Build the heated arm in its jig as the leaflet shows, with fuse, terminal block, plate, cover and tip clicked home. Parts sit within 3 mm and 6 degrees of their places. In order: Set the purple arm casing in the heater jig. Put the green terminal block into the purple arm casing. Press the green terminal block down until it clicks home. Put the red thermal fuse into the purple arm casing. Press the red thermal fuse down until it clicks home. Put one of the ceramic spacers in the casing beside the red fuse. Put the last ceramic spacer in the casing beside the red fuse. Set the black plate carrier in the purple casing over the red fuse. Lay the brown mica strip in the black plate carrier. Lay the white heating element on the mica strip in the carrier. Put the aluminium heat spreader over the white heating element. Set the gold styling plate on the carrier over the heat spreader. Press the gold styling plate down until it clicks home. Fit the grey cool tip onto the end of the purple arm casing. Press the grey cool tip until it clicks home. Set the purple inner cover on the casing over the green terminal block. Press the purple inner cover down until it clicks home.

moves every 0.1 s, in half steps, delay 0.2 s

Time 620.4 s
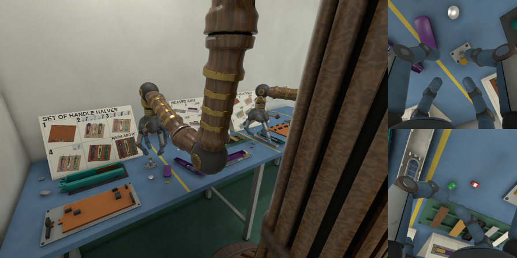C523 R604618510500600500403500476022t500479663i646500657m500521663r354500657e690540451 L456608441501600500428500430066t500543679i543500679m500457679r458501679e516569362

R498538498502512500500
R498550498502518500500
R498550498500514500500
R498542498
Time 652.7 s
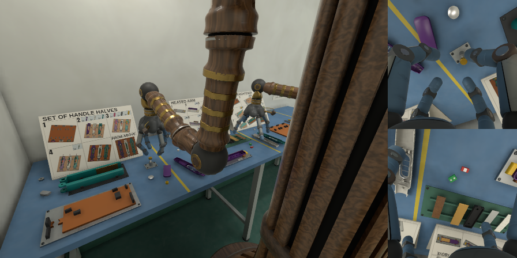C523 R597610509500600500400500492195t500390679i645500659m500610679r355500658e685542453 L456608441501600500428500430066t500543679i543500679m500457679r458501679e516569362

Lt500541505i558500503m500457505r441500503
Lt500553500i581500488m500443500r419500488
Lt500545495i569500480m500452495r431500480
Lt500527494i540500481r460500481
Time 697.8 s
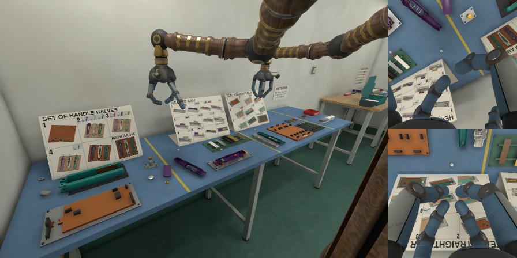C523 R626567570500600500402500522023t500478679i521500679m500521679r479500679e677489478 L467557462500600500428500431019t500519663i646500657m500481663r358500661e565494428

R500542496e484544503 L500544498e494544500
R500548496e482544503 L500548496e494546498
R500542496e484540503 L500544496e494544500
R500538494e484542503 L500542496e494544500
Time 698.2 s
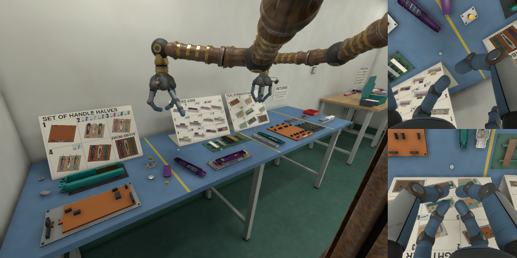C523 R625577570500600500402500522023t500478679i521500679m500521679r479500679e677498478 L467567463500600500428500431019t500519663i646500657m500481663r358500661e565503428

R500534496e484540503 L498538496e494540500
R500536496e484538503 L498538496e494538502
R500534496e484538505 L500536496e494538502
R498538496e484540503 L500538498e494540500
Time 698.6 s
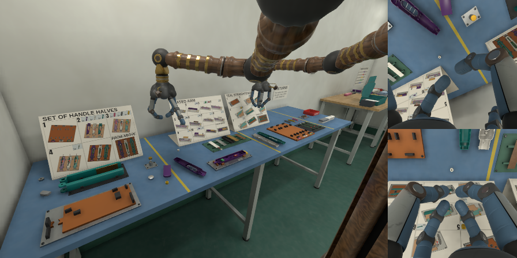C523 R625586570500600500402500522023t500478679i521500679m500521679r479500679e677507478 L467577462500600500428500431019t500519663i646500657m500481663r358500661e565512428

R498536496e484538503 L500536498e494540500
R500534496e486536505 L498536496e494538502
R500538496e486540503 L498540496e494542502
R500540496e484544503 L500542496e494544500
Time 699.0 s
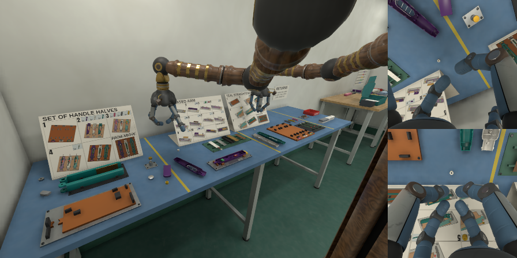C523 R625595570500600500402500522023t500478679i521500679m500521679r479500679e677515478 L467585462500600500428500431019t500519663i646500657m500481663r358500661e565521428

R500536496e484540503 L500538498e494540500
R500532496e484536503 L500536498e494536502
R500534496e484536503 L500536496e494536502
R498534496e484536505 L500534496e494538502
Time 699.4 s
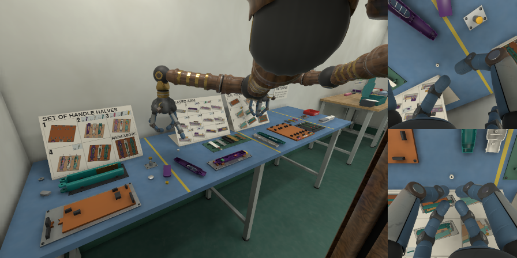C523 R625603570500600500402500522023t500478679i521500679m500521679r479500679e677524478 L467594463500600500428500431019t500519663i646500657m500481663r358500661e565530428

R498534498e486538505 L498536498e494540502
R500538498e486542503 L498540498e494544502
R500538496e486542503 L500538498e494542502
R500530496e488538503 L500532496e494536502
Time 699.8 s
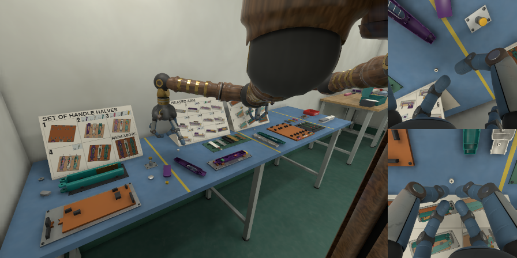C523 R625612570500600500402500522023t500478679i521500679m500521679r479500679e677533478 L466603462500600500428500431019t500519663i646500657m500481663r358500661e565539428

R500518496e488526505 L500520496e494526502
R500508496e488514505 L500510498e494514502
L500502498
hold
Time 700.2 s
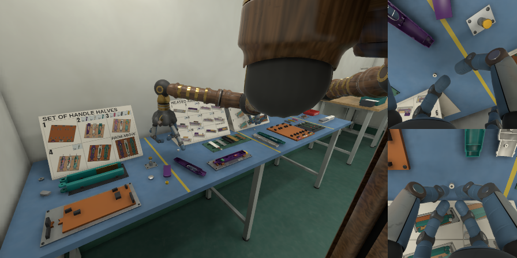C523 R625617570500600500402500522023t500478679i521500679m500521679r479500679e677539479 L467608462500600500428500431019t500519663i646500657m500481663r358500661e565545428

hold
R498498496
hold
R500502496
R500510498
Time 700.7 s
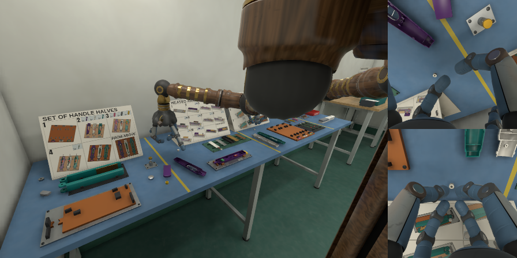C523 R625617570500600500402500522023t500478679i521500679m500521679r479500679e677539479 L467608462500600500428500431019t500519663i646500657m500481663r358500661e565545428

R498526498500500498500
R498542500
R498544500
R500538500
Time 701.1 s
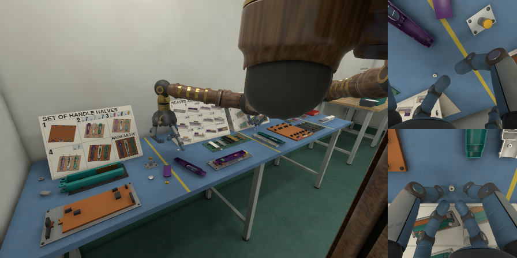C523 R625625571500600499402501522023t500478679i521500679m500521679r479500679e674542479 L467608462500600500428500431019t500519663i646500657m500481663r358500661e565545428

R500526496
R500516496
R500506498
hold
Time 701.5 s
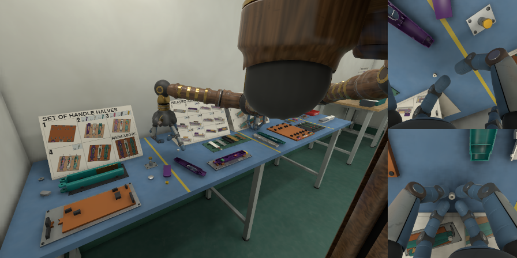C523 R625630571500600499402501522023t500478679i521500679m500521679r479500679e672545478 L467608462500600500428500431019t500519663i646500657m500481663r358500661e565545428

hold
R500498496
Rt500501500i499500500m500499500
Rr501500500
Rt500504498i495500498m500495498r505500498
R502498496
R507498493m500496498
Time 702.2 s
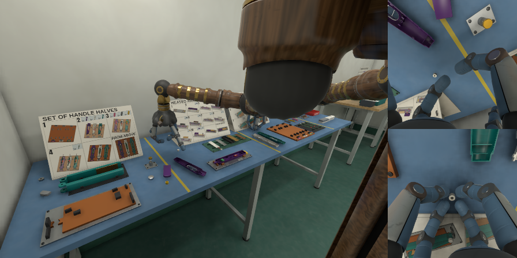C523 R625630571501600500402501522019t500480679i520500679m500519679r481500678e672545478 L467608462500600500428500431019t500519663i646500657m500481663r358500661e565545428

R515498489
R523496482t500500502i500500502m500501502r499500502
R530496479t500499500i501500500m500501500r499500500
R533498481t500501499i498500499m500498499r502500499e527502490
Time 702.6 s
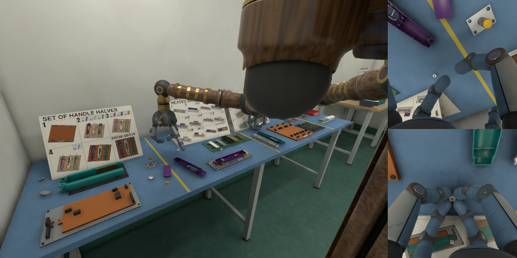C523 R628631569501600500402501522014t500483677i516500677m500516677r484500677e677546477 L467608462500600500428500431019t500519663i646500657m500481663r358500661e565545428

R527498484t500501500i499500500m500499500r501500500e518500495
R517496487t500502500i497500499m500497499r503500499e510498497
R509498491500500500500t500502500e500502500
R504498496t500500501i501500501m500501501r499500501
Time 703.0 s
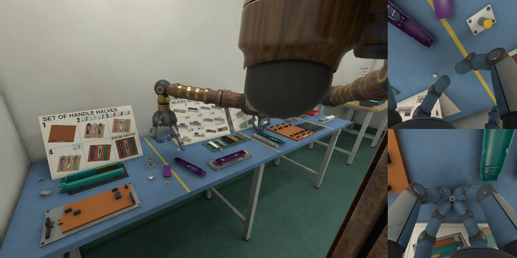C523 R634631566500600500402500522012t500483678i516500678m500515677r485500677e684546474 L467608462500600500428500431019t500519663i646500657m500481663r358500661e565545428

Rt500501500i499500500m500499500r501500500
Rt500499501i502500502m500502502r498500502
hold
Rm500502501
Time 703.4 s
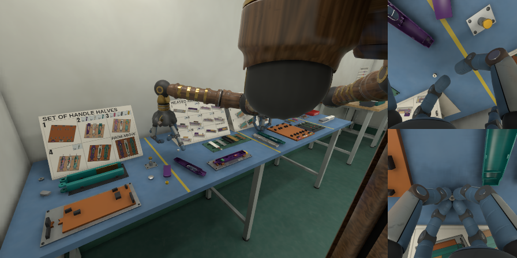C523 R635631566500600500402500522011t500484678i515500678m500514677r485500677e685547474 L467608462500600500428500431019t500519663i646500657m500481663r358500661e565545428

Rt500494500i506500500m500506500r494500500
Rt500495500i507500500
R500494496t500496500
R500488496i502500501
